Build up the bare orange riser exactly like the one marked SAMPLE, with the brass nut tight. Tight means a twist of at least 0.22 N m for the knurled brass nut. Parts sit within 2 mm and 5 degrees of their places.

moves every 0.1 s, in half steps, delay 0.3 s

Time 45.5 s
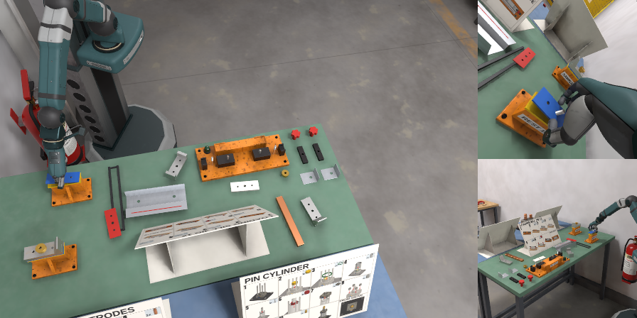C559 R367788392483598497514500401022t517521607i517571608m506545563e375689497

Rt500509497i502490496m500500499
R500500500500500500500t500507497i502491497
R500500500t500509497i502489496
Rt500508497i501490496
R499500498t500507498i501491497m500500501
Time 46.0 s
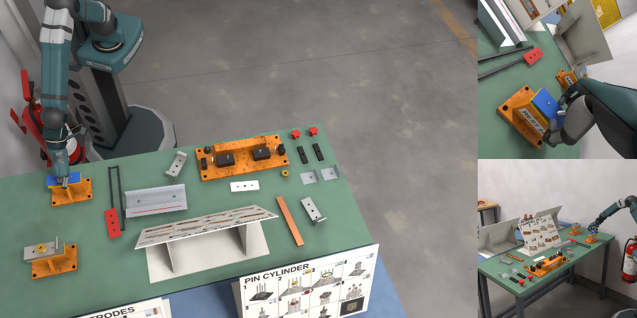C559 R367789393475597493525500403022t517521607i517571608m506545562e375689497

R493500497498500501500t500506498i501492497
R485500496500500503500
R479500495500500503500
R479502495500500503500t500507498
R488504494t500507498i500498499
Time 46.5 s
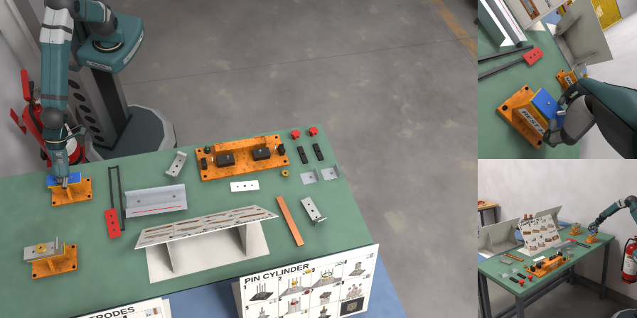C559 R366790392474596493525499403022t517521607i517571608m506545562e375689496

R497504495i500498500
R499504496t499508498i500498500
R501504494t499507497i500498500
hold
hold
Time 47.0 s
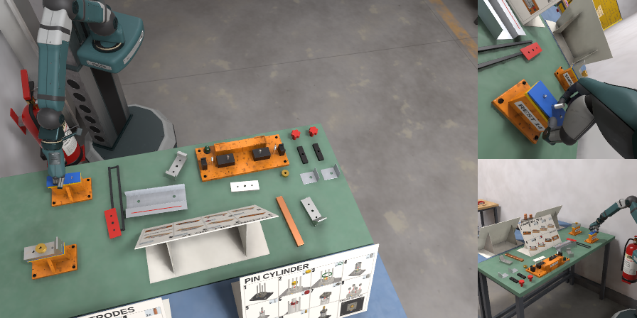C559 R363790392473596493525500403014t518524607i518562605m506545563e374690496

R500502497
hold
hold
hold
hold
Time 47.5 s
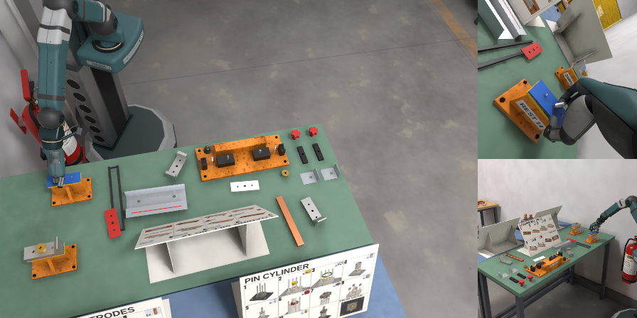C559 R363790393473596493525500403011t518527607i518561605m506545563e374690496

Rt500504499i500501502
Rt500501505i498509513m500500502
Rt499486515i496526520m500499505
Rt498473516i496537516m500499508
Rt497466510i497538510m500499509
Rt500477503i500526501m500500506
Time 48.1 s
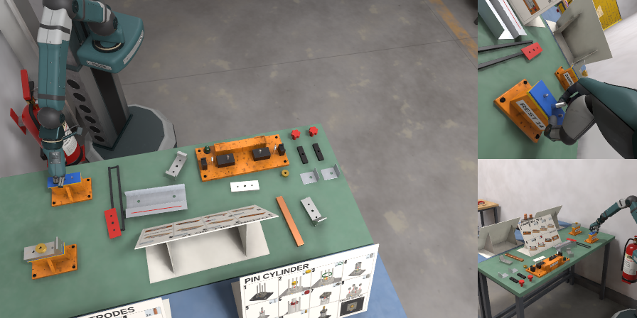C559 R363790392473596492525499403012t518526611i518563612m506545564e374690496

Rt499486498i502509498m500500504
R500494503i501504499
hold
hold
hold
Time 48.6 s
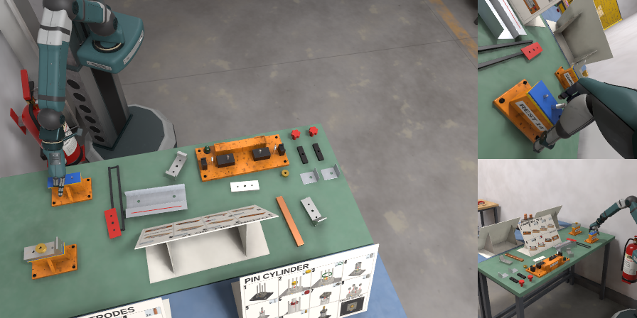C559 R363790392473596493525500403067t516490624i515601625m506544574e374690496

hold
hold
hold
hold
hold
